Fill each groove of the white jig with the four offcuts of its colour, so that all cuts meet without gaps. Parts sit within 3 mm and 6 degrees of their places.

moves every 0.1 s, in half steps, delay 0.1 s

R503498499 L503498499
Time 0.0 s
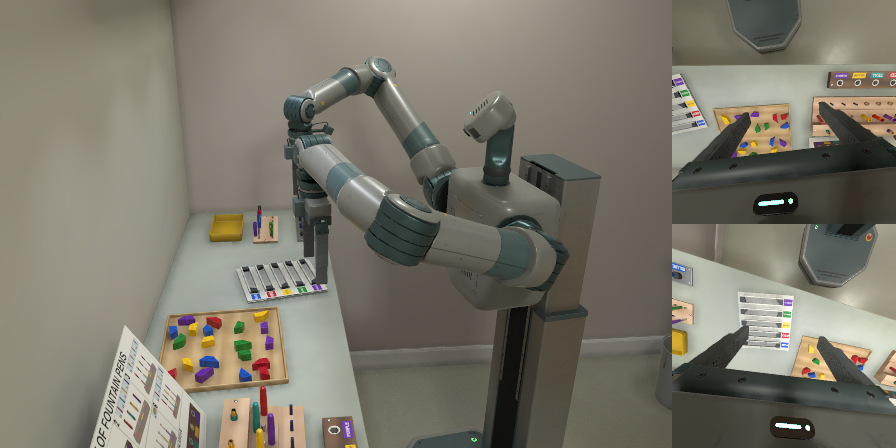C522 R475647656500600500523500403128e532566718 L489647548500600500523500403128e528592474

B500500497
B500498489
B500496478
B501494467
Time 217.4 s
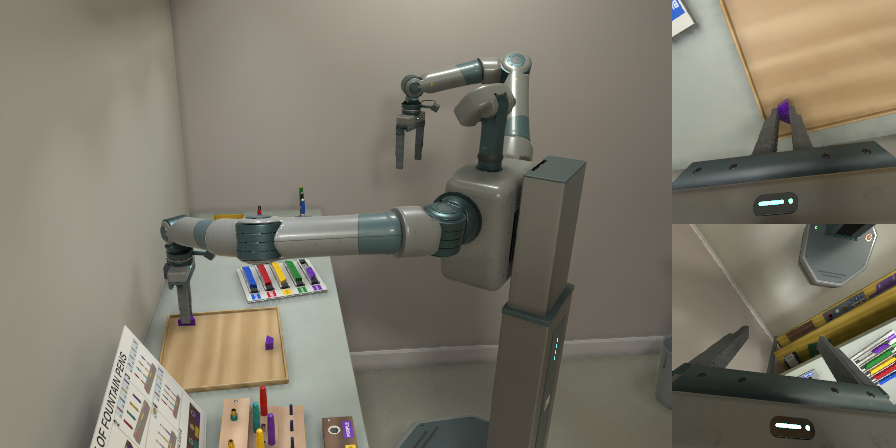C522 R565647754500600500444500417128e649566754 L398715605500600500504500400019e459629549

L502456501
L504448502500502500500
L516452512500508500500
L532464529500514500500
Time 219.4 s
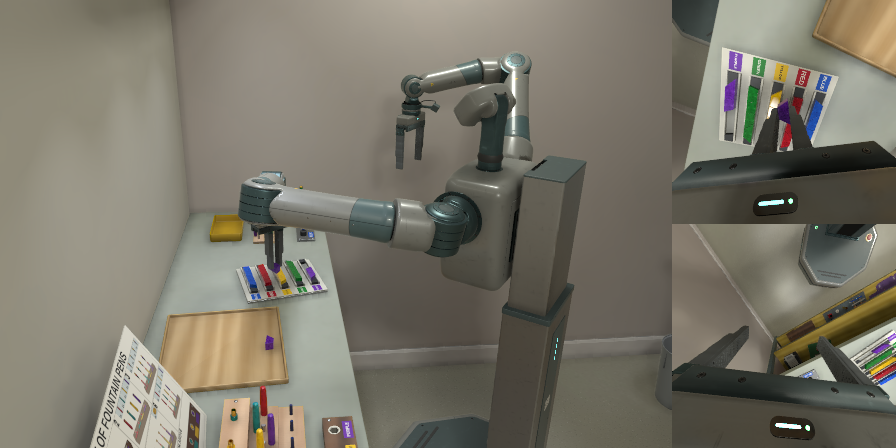C522 R565647754500600500444500417128e649566754 L456702665500600499420500440019e457618581

L593502588500542500500
L579504575502536501500
L558506555502526501500
L538510536503518499500
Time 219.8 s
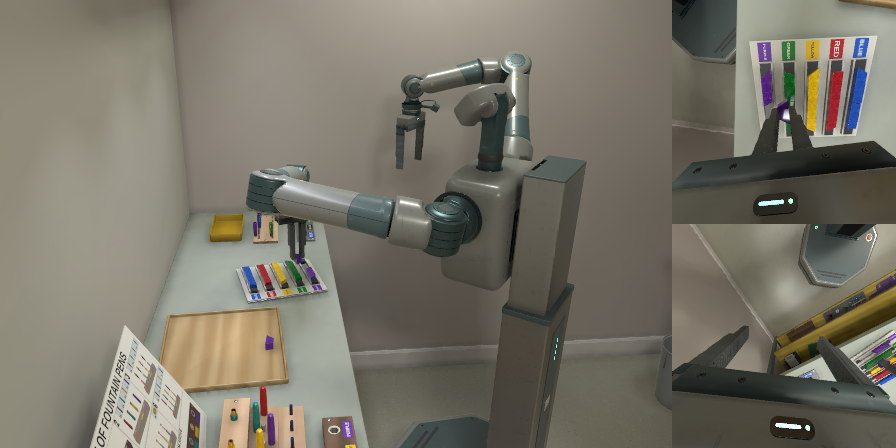C522 R565647755500600500444500417128e649566754 L471703681500600499407499462019e459619598

L521514517501510498500
L508516506
L503510499
hold
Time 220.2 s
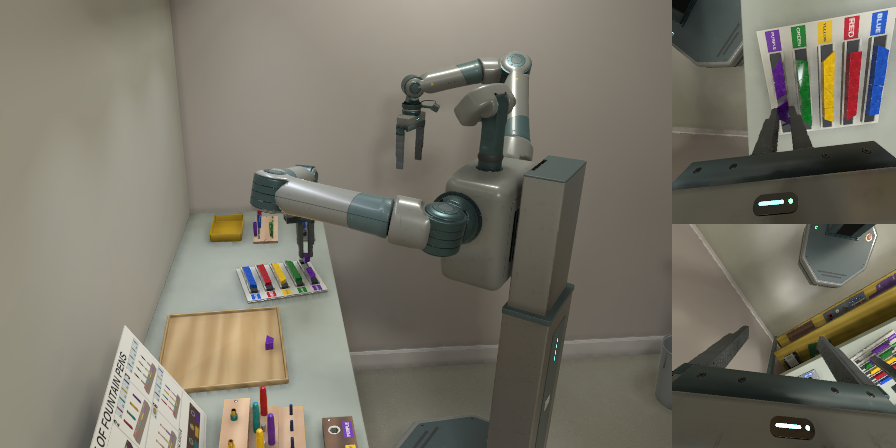C522 R565647754500600500444500417128e649566754 L476705686500600500405500470019e461621604

hold
hold
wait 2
L498498495
hold
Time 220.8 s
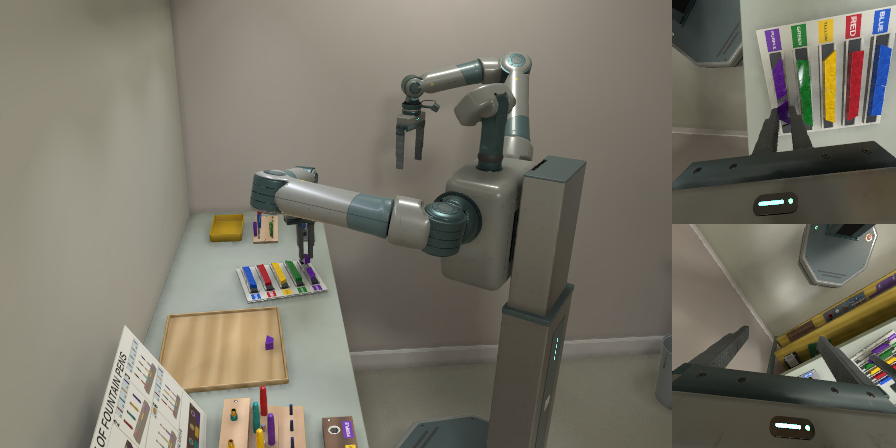C522 R565647754500600500444500417128e649566754 L476706686500600500405500470019e461621604

hold
hold
hold
L502508496
L504518497
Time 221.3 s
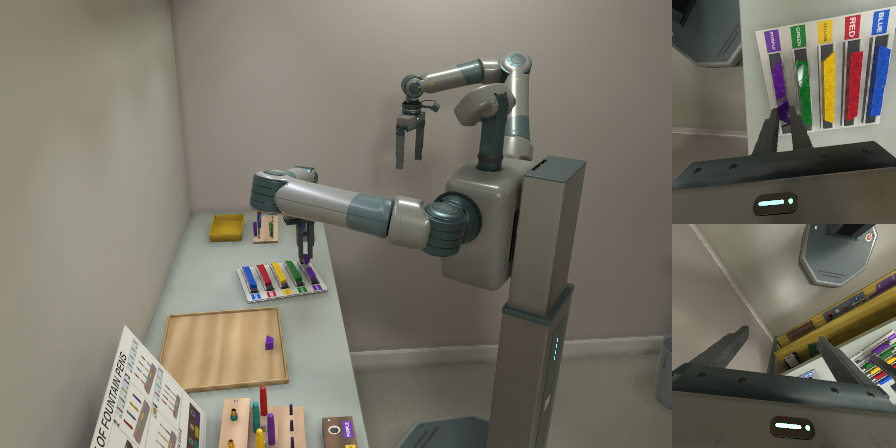C522 R565647754500600500444500417128e649566754 L476706685500600500405500470019e460621603

L504526497e501510507
L502528496
L502526496
L502524496
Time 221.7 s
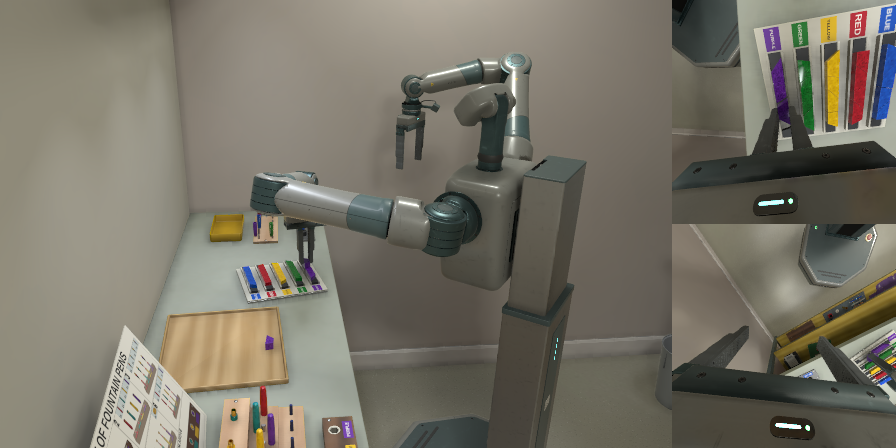C522 R565647754500600500444500417128e649566754 L476709685500600500405500470019e460622604

L503518495
L502514492
hold
hold
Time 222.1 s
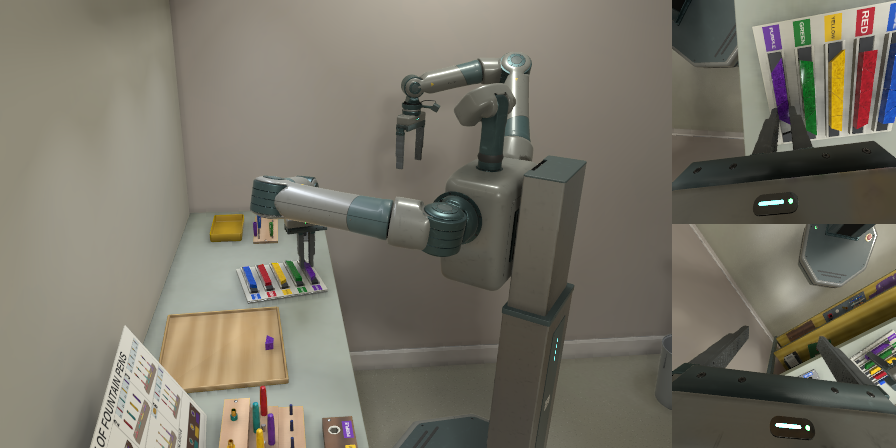C522 R565647755500600500444500417128e649566754 L477713685501600500405500470019e460624604

hold
L499498497499500502517
hold
hold
hold
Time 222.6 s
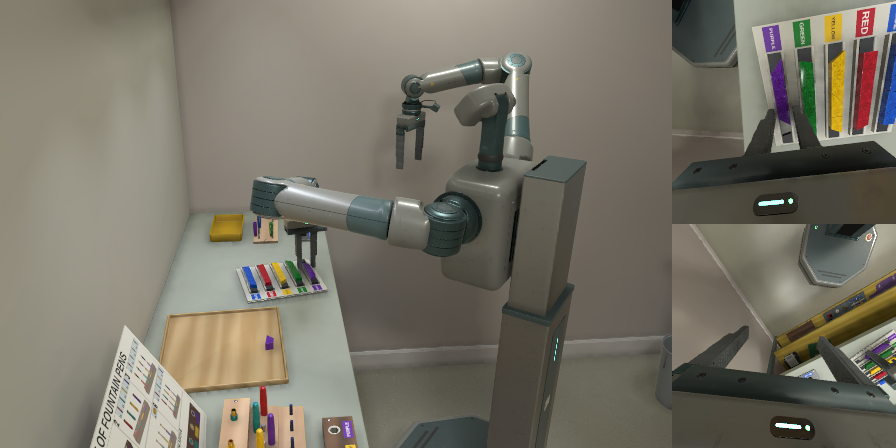C522 R565647754500600500444500417128e649566754 L477713685500600500405500470033e460625604

L502494496
L502478496
L500462496502498501500
L497456483502488501500
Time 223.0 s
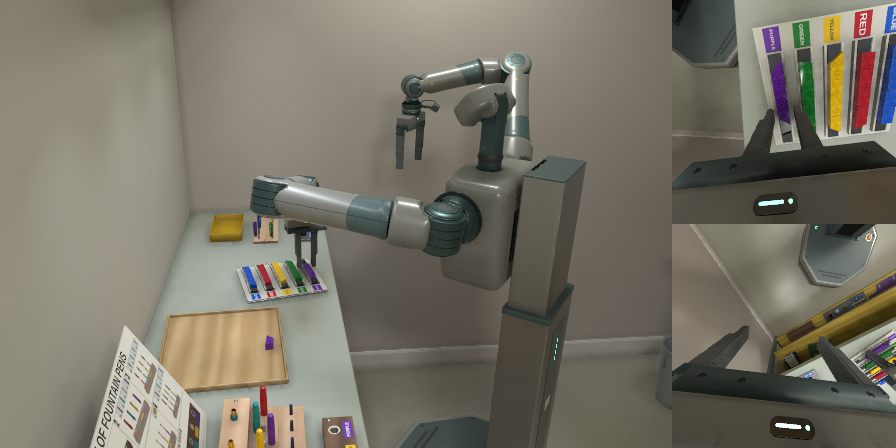C522 R565647754500600500444500417128e649566754 L477712684500600499405500470036e460624604

L495462464500476500500
L491472437501456498500
L487478418501442498500
L482482400500428500500
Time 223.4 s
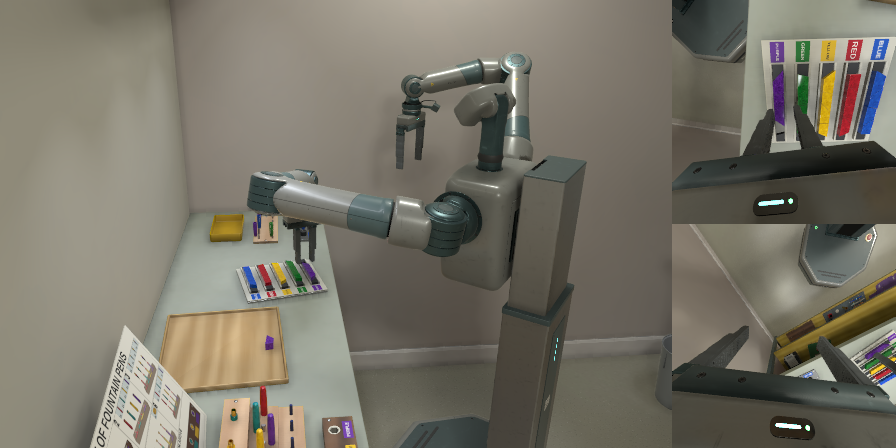C522 R565647755500600500444500417128e649566754 L476706680499600500409499459036e459620599

L482486391500420500500e489480399
L482488387500414500500
L481492384499414497500
L481494384499414497500
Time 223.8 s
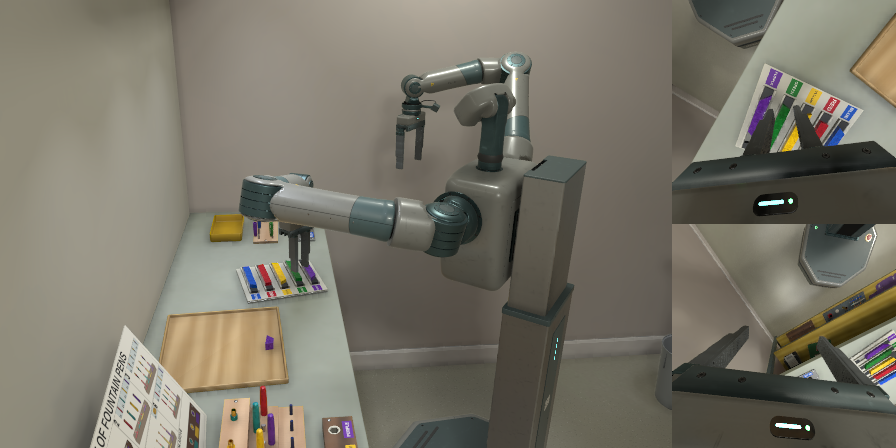C522 R565647754500600500444500417128e649566754 L472704660499600500441500419036e457617581

L481496384498414499500
L481496384500412500500e512496385
L481496384500412500500
L481496384500412500500
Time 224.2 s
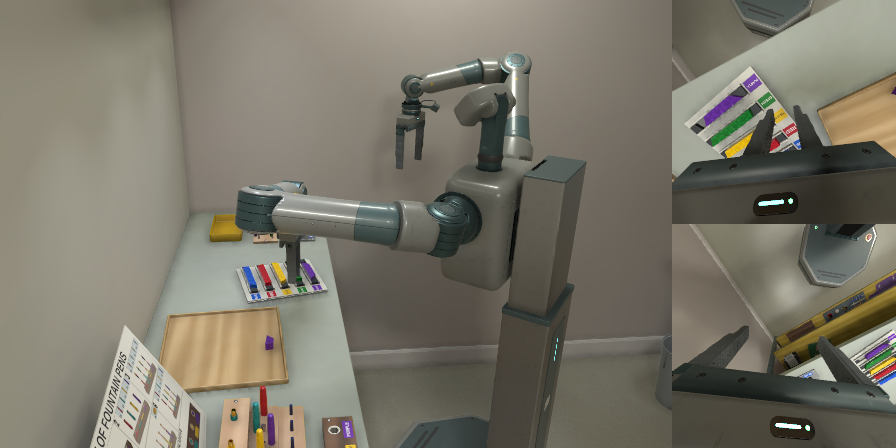C522 R565647754500600500444500417128e649566754 L469703643500600500481500402036e458617561

L483496385498414499500
L481496384498414499500
L481498384498414499500
L481498384500414500500e545518386
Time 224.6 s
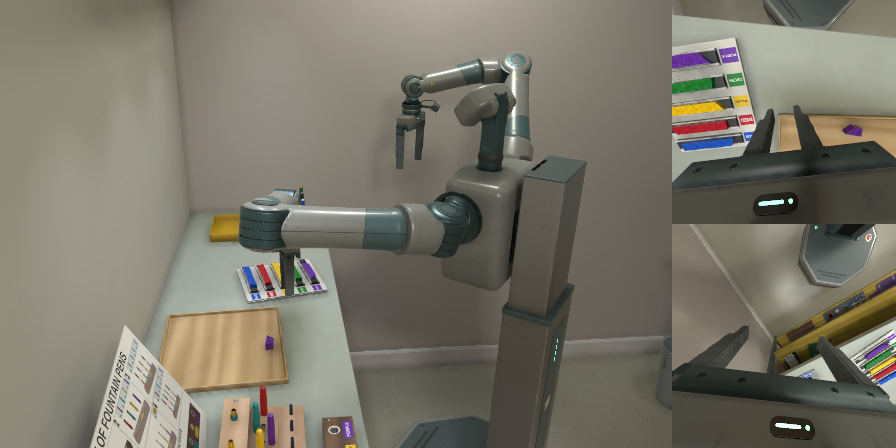C522 R565647754500600500444500417128e649566754 L466703622500600500538500408036e462618541

L481498384500414500500e550518393
L481496384500414500500
L483500385498414499500
L482500387498414499500
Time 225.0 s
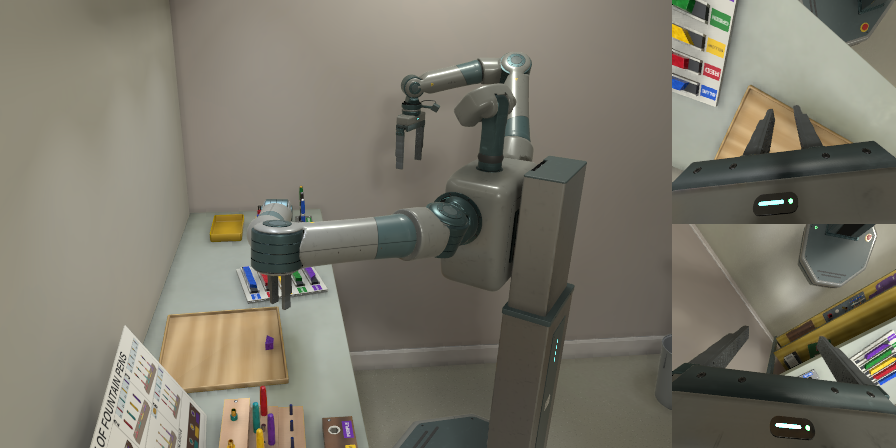C522 R565647754500600500444500417128e649566754 L463703604500600501574500433036e471621521

L482504387498416499500
L483506398499424502500
L487510413499434502500
L491514436497452501500
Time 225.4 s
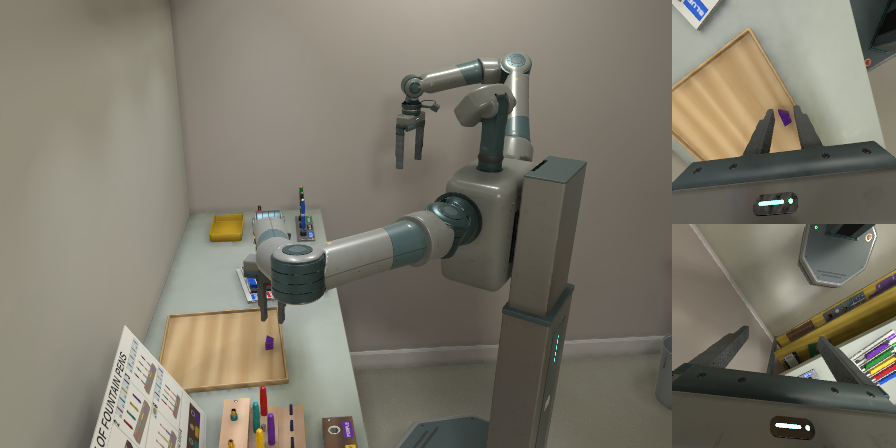C522 R565647754500600500444500417128e649566754 L459704584500600501598500481036e482628504

L494518457498468499500
L498518477498482499500
L500516491
L502510496
